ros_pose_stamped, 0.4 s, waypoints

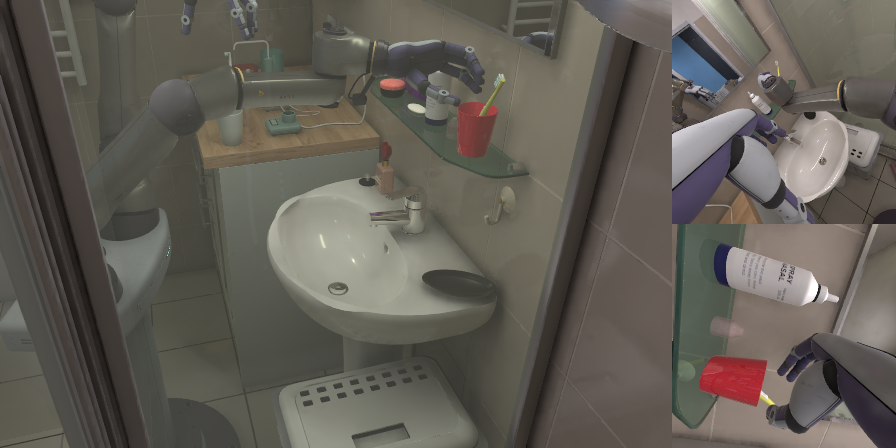R 780 -104 403, 69 -65 -31, 72 65 25, 45, tips 17 21 137, 25 82 138, 5 83 138, -14 81 134. L 318 44 474, 0 0 -100, -98 18 0, 106, tips 17 12 136, 28 -115 137, 5 -116 138, -18 -116 134. Camera 553 -1128 750, 0 85 -52, 100 0 1
right_pose: {position: {x: 0.7803, y: -0.1038, z: 0.4034}, orientation: {x: 0.393, y: 0.707, z: -0.142, w: 0.570}}
right_gripper: {position: 0.0452}
right_thumb: {thumb_x: 0.0166, thumb_y: 0.0210, thumb_z: 0.1366}
right_index: {index_x: 0.0253, index_y: 0.0825, index_z: 0.1378}
right_middle: {middle_x: 0.0055, middle_y: 0.0830, middle_z: 0.1377}
right_ring: {ring_x: -0.0144, ring_y: 0.0806, ring_z: 0.1341}
left_pose: {position: {x: 0.3180, y: 0.0442, z: 0.4739}, orientation: {x: -0.641, y: 0.768, z: 0.000, w: 0.000}}
left_gripper: {position: 0.1056}
left_thumb: {thumb_x: 0.0165, thumb_y: 0.0121, thumb_z: 0.1358}
left_index: {index_x: 0.0284, index_y: -0.1149, index_z: 0.1373}
left_middle: {middle_x: 0.0055, middle_y: -0.1156, middle_z: 0.1378}
left_ring: {ring_x: -0.0176, ring_y: -0.1160, ring_z: 0.1338}

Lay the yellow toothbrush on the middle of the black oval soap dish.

right_pose: {position: {x: 0.8121, y: -0.1384, z: 0.3913}, orientation: {x: 0.391, y: 0.706, z: -0.145, w: 0.572}}
right_gripper: {position: 0.0320}
right_thumb: {thumb_x: 0.0168, thumb_y: 0.0290, thumb_z: 0.1362}
right_index: {index_x: 0.0250, index_y: 0.0755, index_z: 0.1378}
right_middle: {middle_x: 0.0055, middle_y: 0.0747, middle_z: 0.1377}
right_ring: {ring_x: -0.0140, ring_y: 0.0758, ring_z: 0.1341}
